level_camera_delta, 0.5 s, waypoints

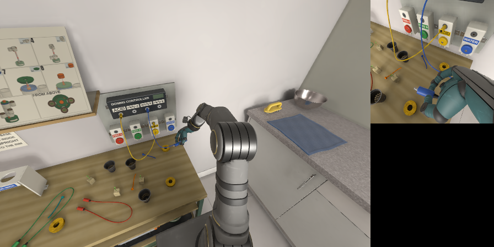R -32 530 465, -32 70 -63, -45 47 76, 4, tips 16 27 90, 18 48 92, 6 38 52. Base. Head -20 40. Camera 744, 0 64 77, 100 0 0

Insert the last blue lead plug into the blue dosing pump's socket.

R489490539480571493496t503512494i500489493m500500500 B500500500
